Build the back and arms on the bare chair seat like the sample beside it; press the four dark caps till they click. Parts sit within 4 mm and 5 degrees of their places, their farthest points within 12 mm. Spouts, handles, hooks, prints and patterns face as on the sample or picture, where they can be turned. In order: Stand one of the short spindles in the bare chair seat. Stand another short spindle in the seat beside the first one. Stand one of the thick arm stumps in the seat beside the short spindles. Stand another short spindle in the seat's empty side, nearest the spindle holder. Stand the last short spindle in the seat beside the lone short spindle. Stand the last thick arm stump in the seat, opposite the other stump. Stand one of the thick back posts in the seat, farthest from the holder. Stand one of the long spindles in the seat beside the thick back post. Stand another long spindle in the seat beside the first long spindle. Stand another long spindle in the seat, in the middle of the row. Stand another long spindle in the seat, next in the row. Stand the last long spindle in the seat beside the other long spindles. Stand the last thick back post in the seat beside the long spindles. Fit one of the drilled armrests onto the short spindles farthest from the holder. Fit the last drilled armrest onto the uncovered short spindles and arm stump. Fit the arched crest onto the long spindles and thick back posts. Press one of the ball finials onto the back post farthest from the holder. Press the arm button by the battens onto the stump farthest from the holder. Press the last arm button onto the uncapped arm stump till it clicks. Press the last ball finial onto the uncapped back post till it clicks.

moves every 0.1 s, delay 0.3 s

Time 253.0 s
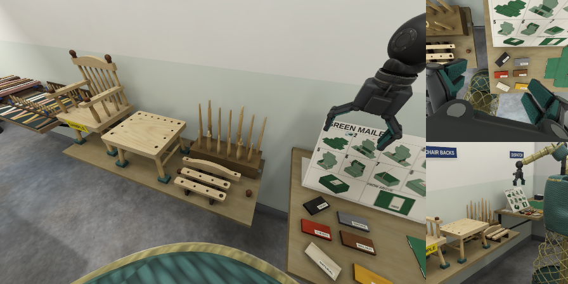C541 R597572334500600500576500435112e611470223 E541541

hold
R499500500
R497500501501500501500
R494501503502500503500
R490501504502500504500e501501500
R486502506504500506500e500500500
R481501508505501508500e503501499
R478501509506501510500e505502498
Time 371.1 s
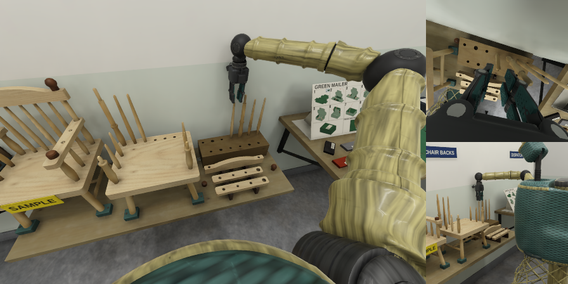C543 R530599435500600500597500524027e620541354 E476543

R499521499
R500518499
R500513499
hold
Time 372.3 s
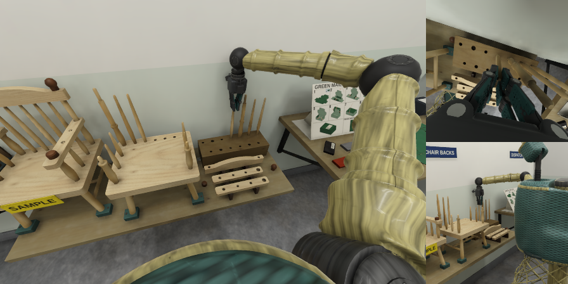C543 R529611434500600500597500524009e620545355 E476543

R496464498
R490457496
R479456491
R469459487
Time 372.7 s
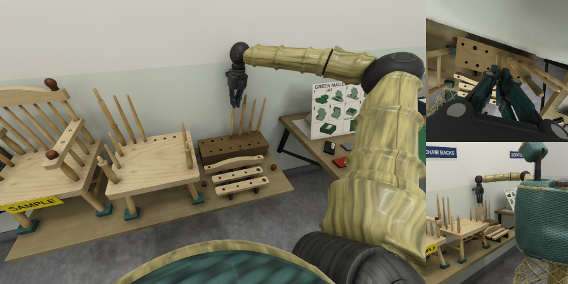C543 R529602434500600500597500524009e620542355 E476543

R463464484
R459468482e477484507
R457470481
R457473481
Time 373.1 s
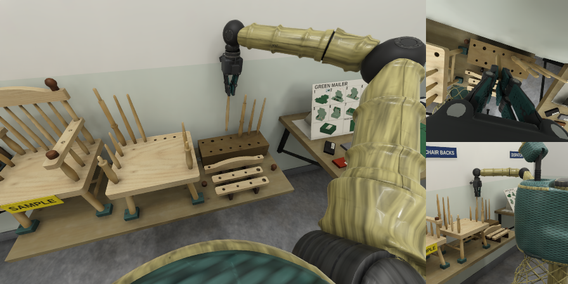C543 R517584429500600500597500524009e613533356 E476543

R455475481
R455476480
R454477480
R454479480
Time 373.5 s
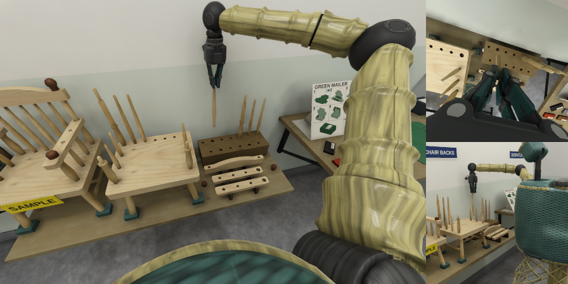C543 R498572420500600500597500524009e601525359 E476543

R454481480
R453481480
R453482479
R453484479
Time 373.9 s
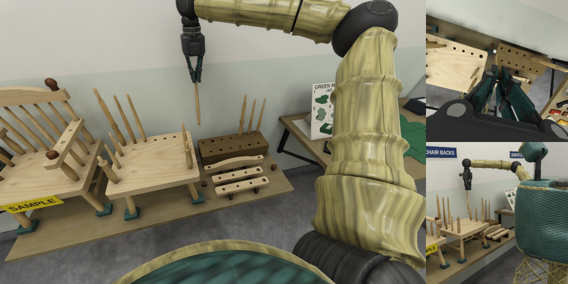C543 R477563412500600500597500524009e586517361 E476543

R452486479
R451488479
R451495478
R452503479
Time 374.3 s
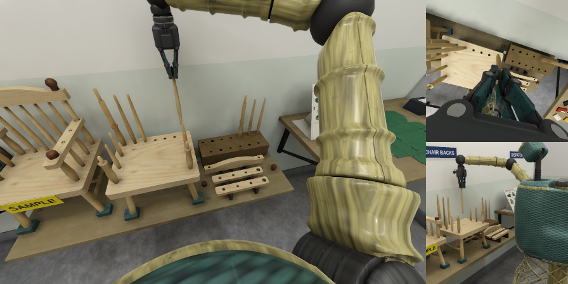C543 R456556402500600500597500525009e569510361 E476543

R456514480
R464524484
R479526490
R492521496
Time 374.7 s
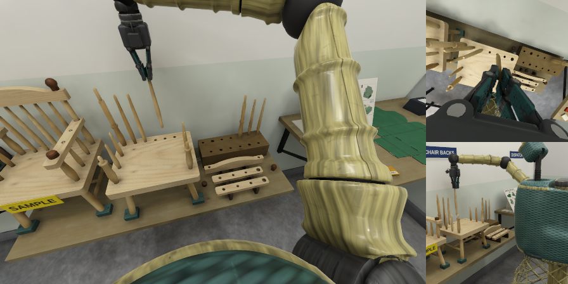C543 R435557393501600500597499525009e551508361 E476543

R499514499
R500508499
R500503500
R500500500
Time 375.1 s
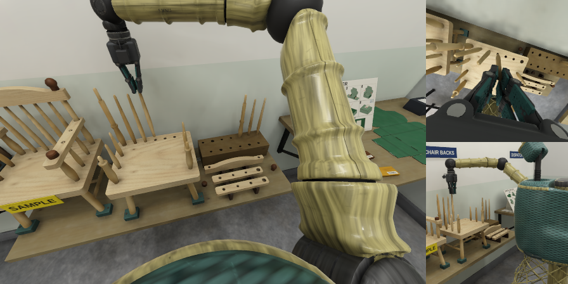C543 R429566390500600500597500525009e547511363 E476543

hold
hold
hold
R499504500
R499507501
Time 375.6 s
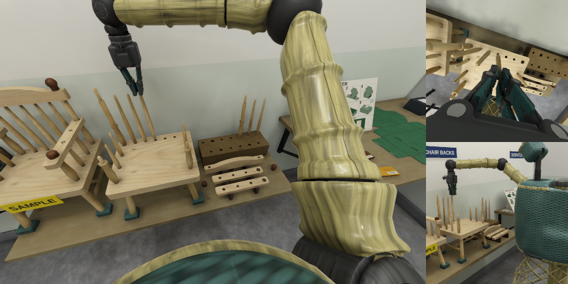C543 R429567390500600500597500525009e547512363 E476543

R500509501
R500509500
R500511499
R500513500
R501516500
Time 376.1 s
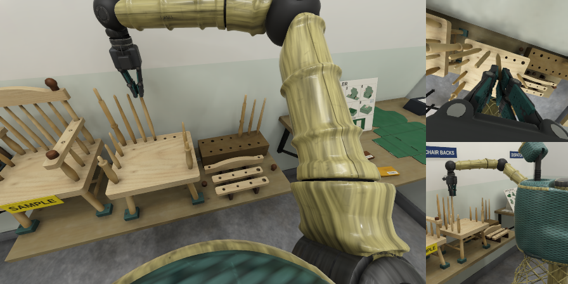C543 R429570391500600500597500525009e547513364 E476543

R501523500
R500528501
R500528502
R500521501
